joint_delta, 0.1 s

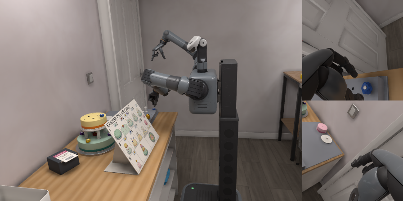R joints 120 111 -86 83 119 -92 -22, 462 -529 435, -1 0 -100, 90 43 -1, 71, tips 17 -13 122, 29 104 124, 6 43 75, -13 40 66. L joints 106 12 -101 96 51 -47 74, 465 -272 88, 20 6 -98, -58 81 -7, 21, tips 17 -21 123, 26 -72 125, 6 -44 75, -13 -40 66. Torso joints 618. Base. Camera -22 1496 671, 26 -92 -29, -96 -25 -8

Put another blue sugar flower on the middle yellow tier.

R500500500500500500500499t500501500i501501500m500500500r500500500 L495498497498494501502501t500500500i500501500m500500500r500500500 B500500500
